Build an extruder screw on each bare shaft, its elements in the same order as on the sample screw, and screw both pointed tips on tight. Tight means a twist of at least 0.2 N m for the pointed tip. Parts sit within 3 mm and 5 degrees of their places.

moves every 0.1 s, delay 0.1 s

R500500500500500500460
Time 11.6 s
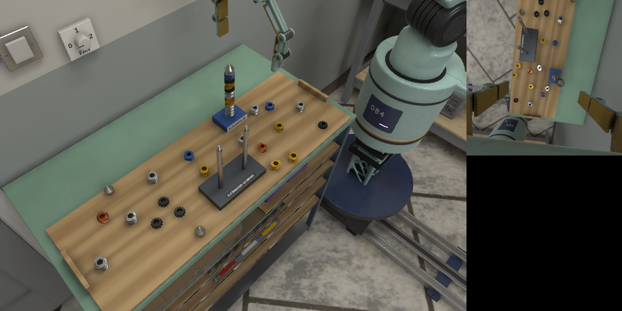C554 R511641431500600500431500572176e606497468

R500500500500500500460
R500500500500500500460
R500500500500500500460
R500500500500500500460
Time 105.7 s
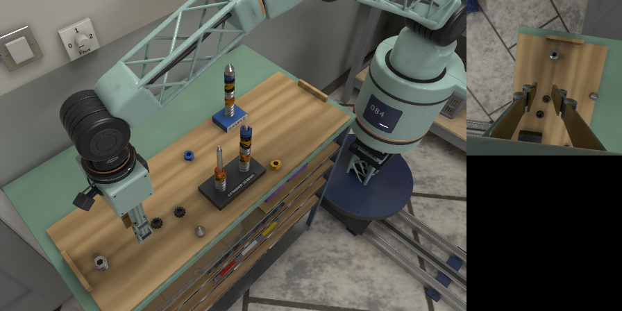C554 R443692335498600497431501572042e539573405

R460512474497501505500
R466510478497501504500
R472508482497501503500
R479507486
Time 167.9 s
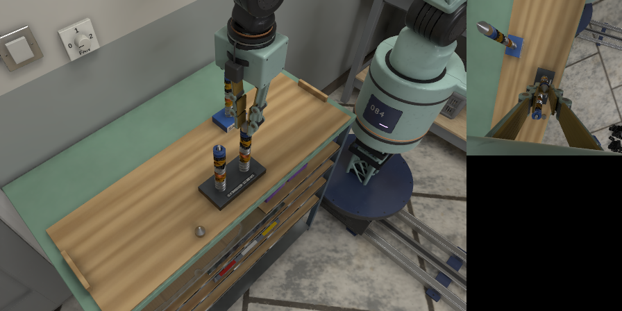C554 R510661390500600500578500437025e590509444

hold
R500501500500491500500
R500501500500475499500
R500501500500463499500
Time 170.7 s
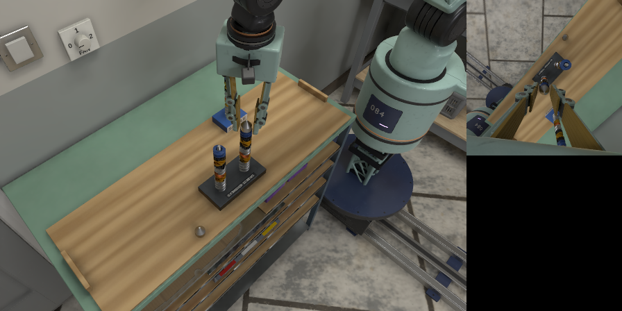C554 R510661390500600500401500514036e590509444

R500500500500459500500
R500500500500459500500
R500500500500459500500
R500500500500459500500
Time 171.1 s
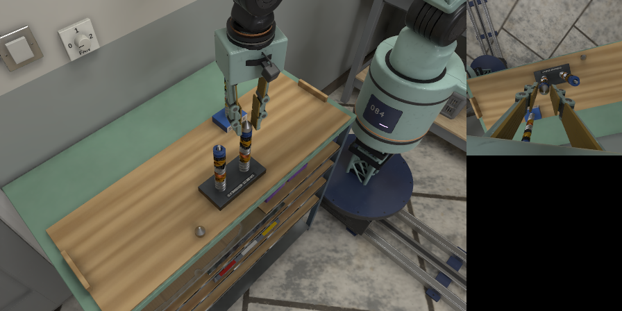C554 R510661390500600500411500455036e590509444

R500500500500460500500
R500500500500460500500
R500500500500459500500
R500500500500459500500
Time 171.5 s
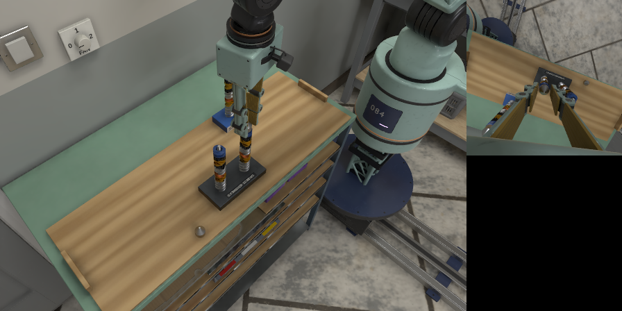C554 R510661390500600500452500412036e590509444

R500500500500459500500
R500500500500459500500
R500500500500460500482
R500500500500471500500
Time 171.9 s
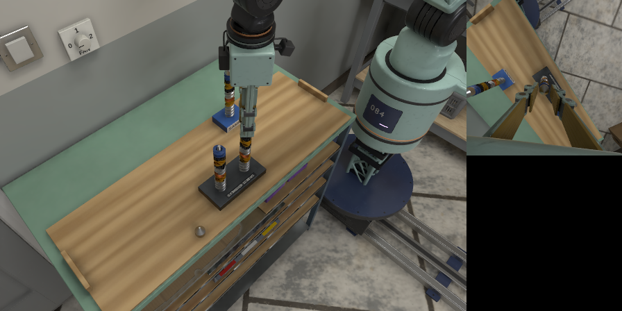C554 R510661390500600500511500401036e590509444

hold
R500500500500498500500
hold
hold
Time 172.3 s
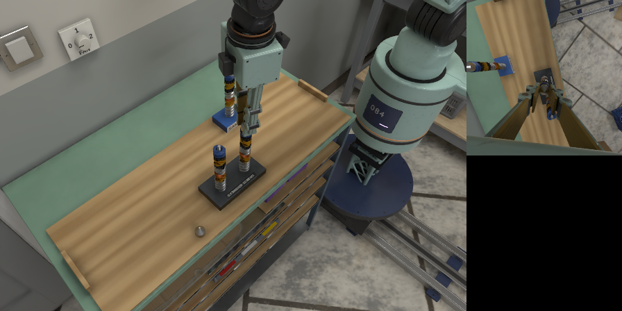C554 R510661390500600500536500407026e590509443

hold
R500500500499512500500
R500500500500529500500
R500500500500539500500
R500499500500541500500
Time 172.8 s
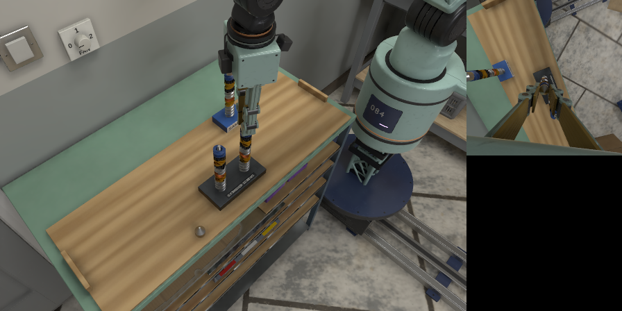C554 R510661390500600500517500401026e590509444

R500499500500541500500
R500499500500540500500
R500499500500541500500
R500499500500541500500
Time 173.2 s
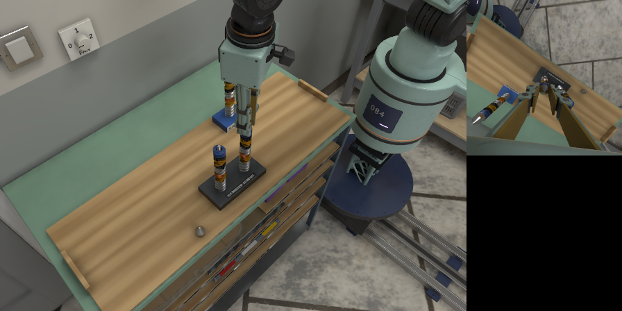C554 R510661390500600500458500409026e590509444

R500499500500541500500
R500499500500541500500
R500499500500541500500
R500499500500541500500
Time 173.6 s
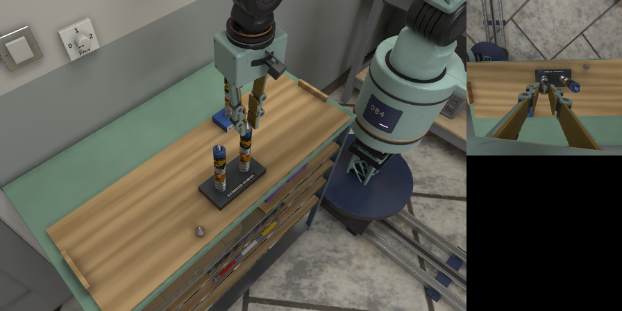C554 R510661390500600500414500449026e590509444

R500499500500541500500
R500499500500541500500
R500499500500541500500
R500499500500541500500
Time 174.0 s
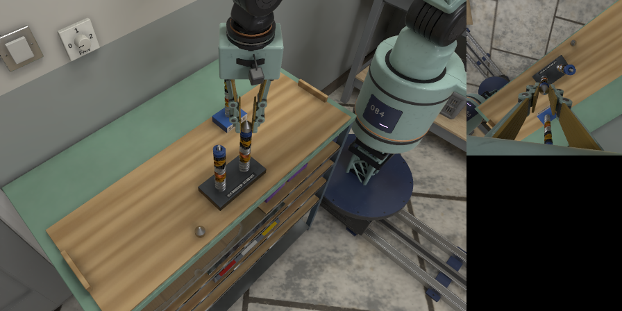C554 R510661390500600500400500508026e590509444

R500499500500541500500
R500499500501541500500
R500499500501541500500
R500499500500541500500
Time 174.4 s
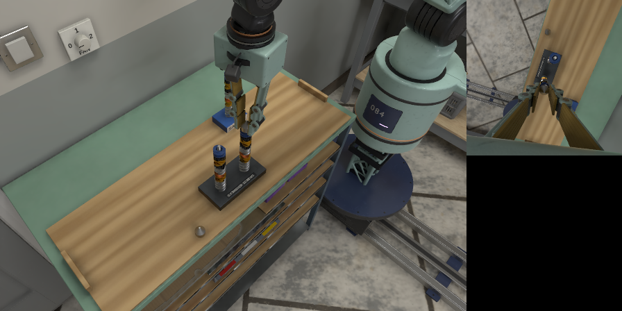C554 R510661390500600500423500564026e590509444

R500499500500541501500
R500499500500540501500
R500499500500541500500
R500499500500541500500
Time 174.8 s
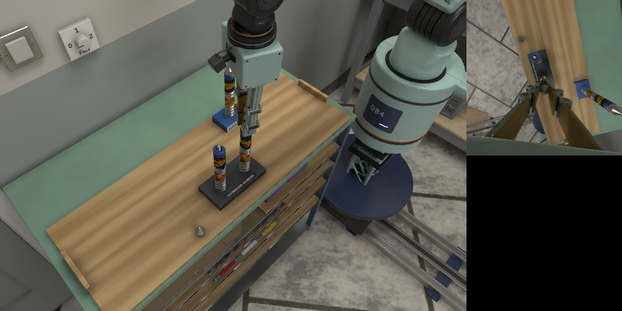C554 R510661390500600500473500596026e590509444

R500499500500541500500
R500499500500541500500
R500499500500541500500
R500499500500541500500
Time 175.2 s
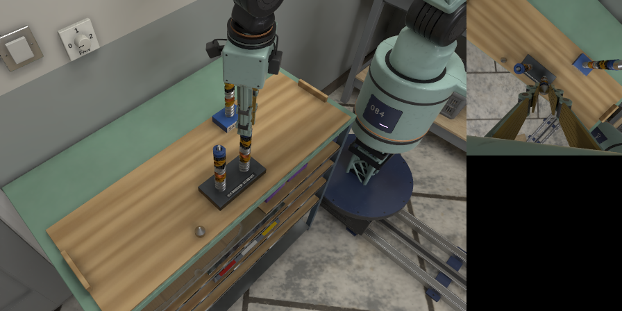C554 R510661390500600500533500594026e590509444

R500499500500541500500
R500499500500541500500
R500499500500541500500
R500499500500541500500
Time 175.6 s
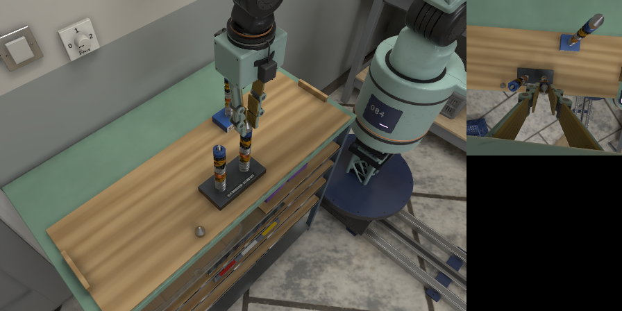C554 R510661390500600500581500558026e590509444

R500499500500541500500
R500499500500541500500
R500499500500541500500
R500499500500541500500
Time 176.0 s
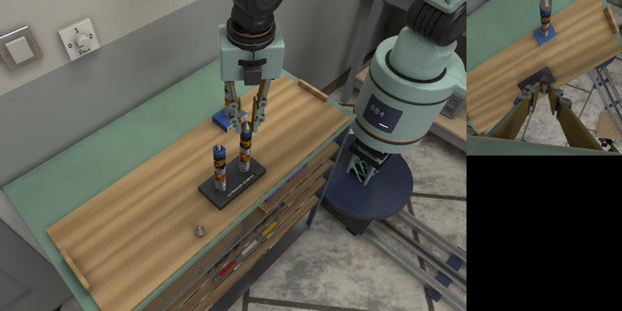C554 R510661390500600500600500501026e590509444

R500499500500541500500
R500499500500539500500
R500499500500526500500
hold
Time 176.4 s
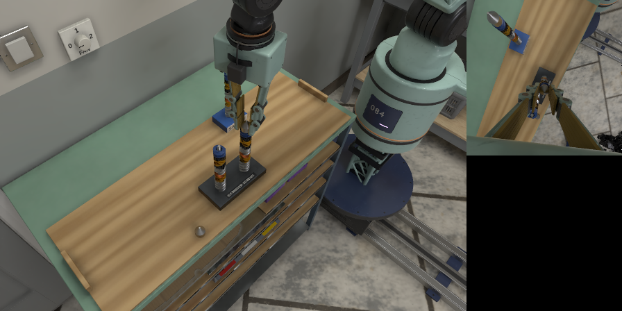C554 R510661390500600500583500444026e590509444

hold
hold
R500498500500500500510
R500498500500500500509
